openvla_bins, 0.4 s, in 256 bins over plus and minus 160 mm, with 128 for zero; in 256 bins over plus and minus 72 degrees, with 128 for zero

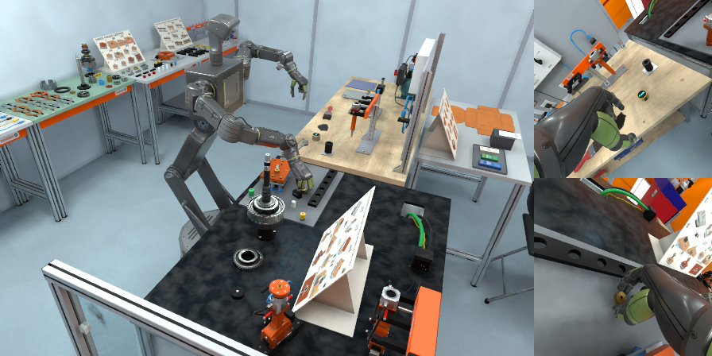R 161 49 1708, -4 84 54, 66 42 -62, 30, tips 15 25 124, 24 70 125, 6 70 125, -10 40 66, -21 39 59. L 178 -463 2162, -3 84 54, -84 -31 44, 34, tips 15 -13 124, 15 -80 125, 6 -43 74, -10 -40 66, -21 -39 60. Base. Camera 1834, 3 -84 -54

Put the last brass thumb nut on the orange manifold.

128 128 128 128 128 128 57 128 132 129 128 120 128 128 123 128 128 128 128 128 128 128 128 128 128 128 128 128 90 128 128 128 128 128 128 128 128 128 128 128 128 128 128 128 128 128 128
